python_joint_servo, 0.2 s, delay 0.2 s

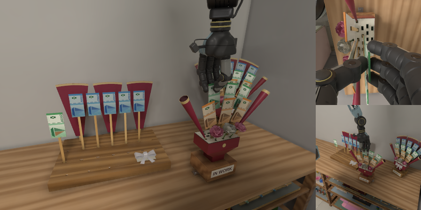R joints 1 44 -23 118 34 17 -39, 605 -233 362, 6 -13 -99, 98 -17 9, 0, tips 0 -11 175, 30 7 178, 0 9 178, -30 8 177. Torso joints 822. Base. Camera 188 232 490, 82 -47 -33, -49 -87 3
arm.servo_j([0.021, 0.760, -0.405, 2.065, 0.589, 0.303, -0.687])
arm.gripper.move(0.000)
arm.move_thumb(0.000, -0.011, 0.175)
arm.move_index(0.030, 0.007, 0.178)
arm.move_middle(0.000, 0.009, 0.178)
arm.move_ring(-0.030, 0.008, 0.177)
torso.move(0.822)
base.move(0.000, 0.000, 0.000)

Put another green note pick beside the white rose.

arm.servo_j([0.030, 0.767, -0.396, 2.065, 0.591, 0.295, -0.691])
arm.move_thumb(0.000, -0.004, 0.172)
arm.move_index(0.030, 0.005, 0.177)
arm.move_middle(0.000, 0.003, 0.176)
arm.move_ring(-0.030, 0.006, 0.177)
